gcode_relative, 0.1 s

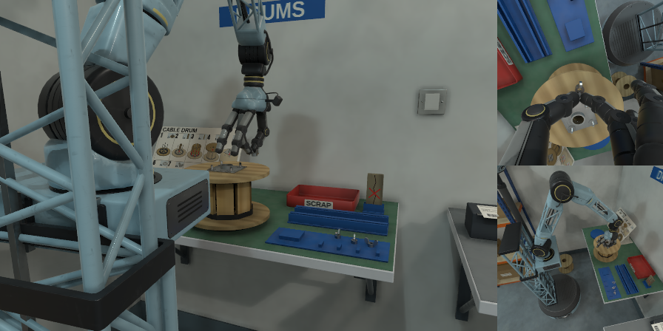R 633 -52 1072, -6 3 -100, -89 45 7, 0, tips 0 -13 176, 30 95 176, 0 9 178, -30 99 175. Base. Camera -392 -372 1231, 93 30 -20, 30 -95 -1

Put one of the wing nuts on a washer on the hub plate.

G91 G1 X2.3 Y28.6 Z0.1 A-0.2 B-0.1 C4.2 S0.0
